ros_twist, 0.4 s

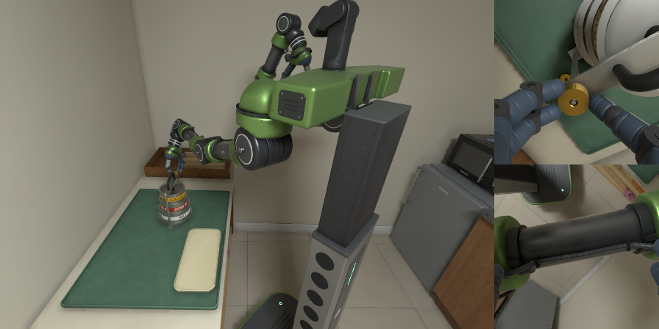R 276 -198 1513, 0 0 -100, 100 0 0, 126, tips 0 -75 146, 12 74 147, -12 74 147. L 744 138 1045, 0 0 -100, -15 99 0, 21, tips 0 18 146, 12 -19 147, -12 -20 147. Base. Camera -289 667 1697, 61 -63 -48, -71 -70 3

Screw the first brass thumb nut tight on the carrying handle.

right_twist: {linear: {x: 0.000, y: 0.000, z: 0.000}, angular: {x: 0.00, y: 0.00, z: 0.00}}
right_gripper: {position: 0.126}
right_thumb: {thumb_x: 0.000, thumb_y: 0.000, thumb_z: 0.000}
right_index: {index_x: 0.000, index_y: 0.000, index_z: 0.000}
right_middle: {middle_x: 0.000, middle_y: 0.000, middle_z: 0.000}
left_twist: {linear: {x: 0.000, y: -0.001, z: -0.001}, angular: {x: -0.01, y: 0.01, z: -1.58}}
left_gripper: {position: 0.004}
left_thumb: {thumb_x: 0.000, thumb_y: -0.010, thumb_z: -0.007}
left_index: {index_x: 0.000, index_y: 0.017, index_z: -0.004}
left_middle: {middle_x: 0.000, middle_y: 0.012, middle_z: -0.002}
cmd_vel: {linear: {x: 0.000, y: 0.000}, angular: {z: 0.000}}
